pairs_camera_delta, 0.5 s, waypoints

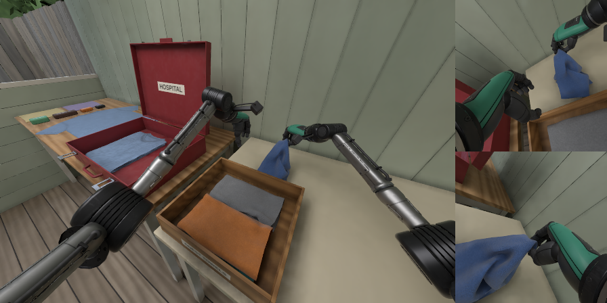R 270 -33 686, -4 56 83, -31 -79 52, 0, tips 14 48 120, 18 61 126, 3 59 124, -13 54 122, -27 56 110. L 57 -48 579, 13 77 63, -44 61 -66, 49, tips 15 -15 124, 21 -79 125, 4 -79 125, -13 -80 121, -28 -81 110. Base. Head 0 25. Camera 489, 0 -83 -56

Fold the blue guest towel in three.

R: position x=+7 y=-48 z=-57 rotation rx=+3.7 ry=+0.1 rz=+5.2 thumb thumb_x=+6 thumb_y=+23 thumb_z=-13 index index_x=+1 index_y=-22 index_z=-10 middle middle_x=+2 middle_y=-9 middle_z=-4 ring ring_x=+0 ring_y=+0 ring_z=+0 little little_x=+0 little_y=+0 little_z=+0 | L: position x=+0 y=+0 z=+0 thumb thumb_x=+0 thumb_y=-1 thumb_z=+0 index index_x=+0 index_y=+0 index_z=+0 middle middle_x=+0 middle_y=+1 middle_z=+0 ring ring_x=+0 ring_y=+1 ring_z=+0 little little_x=+0 little_y=+0 little_z=+0 | base forward=+0 left=+0 turn_left=+0.0 | head pan=+0.0 tilt=+0.1
